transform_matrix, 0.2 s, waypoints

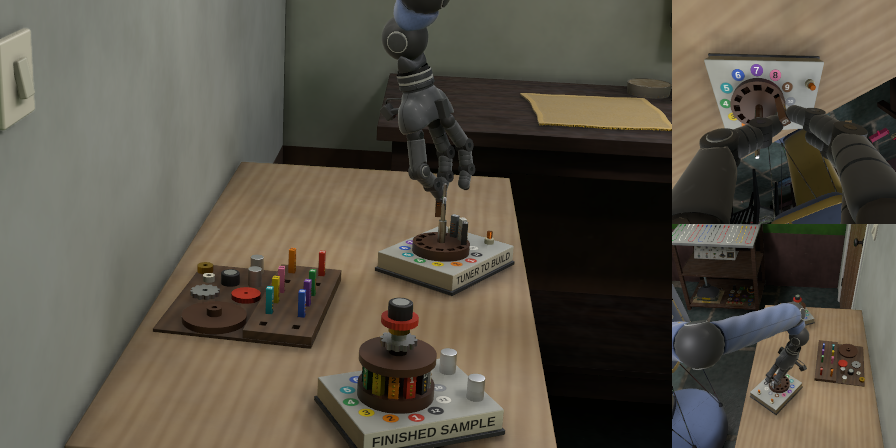R 647 -237 142, -30 4 -95, -61 -78 16, 15, tips 0 -12 177, 15 12 179, -15 39 178. Base. Camera 789 1602 718, 2 -94 -33, -100 -3 4
matrix: 0.735 -0.608 -0.299 0.647 -0.628 -0.777 0.037 -0.237 -0.255 0.161 -0.953 0.142; gripper: 0.015; thumb: 0.000 -0.012 0.177; index: 0.015 0.012 0.179; middle: -0.015 0.039 0.178
base: 0.000 0.000 0.000

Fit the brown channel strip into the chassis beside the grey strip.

matrix: 0.739 -0.603 -0.301 0.638 -0.623 -0.781 0.036 -0.236 -0.256 0.161 -0.953 0.126; gripper: 0.000; thumb: 0.000 -0.009 0.176; index: 0.015 0.005 0.176
